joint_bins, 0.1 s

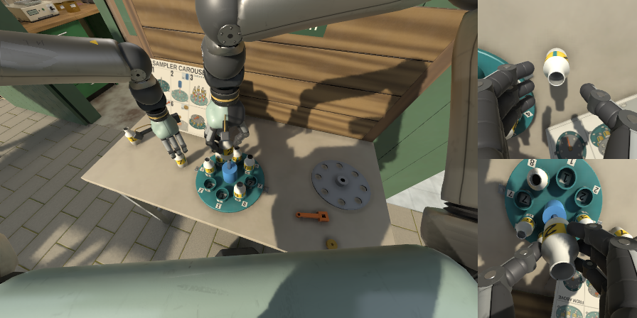R joints 127 12 -104 108 -70 32 95, 438 14 235, 0 4 -100, -6 100 4, 36, tips 0 -25 144, 23 19 146, 0 29 147, -23 19 146. L joints 119 35 -124 103 -69 18 7, 537 219 117, 0 1 -100, 84 54 0, 54, tips 0 37 145, 23 -35 147, 0 -35 147, -23 -35 147. Torso joints 720. Base. Camera 128 -3 586, 58 -3 -81, -6 -100 0

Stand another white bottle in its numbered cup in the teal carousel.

123 118 131 123 129 126 136 42 128 128 128 128 128 128 128 128 128 128 128 128 128 128 128 128 128 128 128 110 128 128 128 128 128 128 128 128 128 128 128 128 128 128 128 128
